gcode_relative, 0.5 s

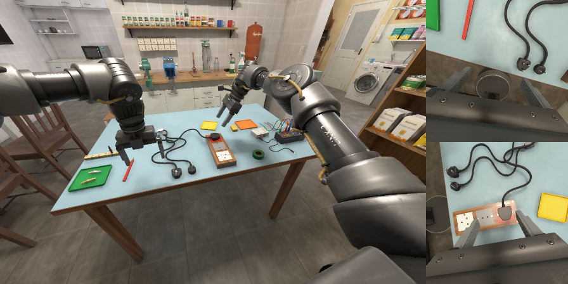R 734 -282 163, 9 49 -87, 100 -7 6, 80. L 583 79 139, 0 0 -100, 0 -100 0, 110. Camera 133 -29 498, 76 -26 -59, -33 -94 0

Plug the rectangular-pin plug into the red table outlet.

M2
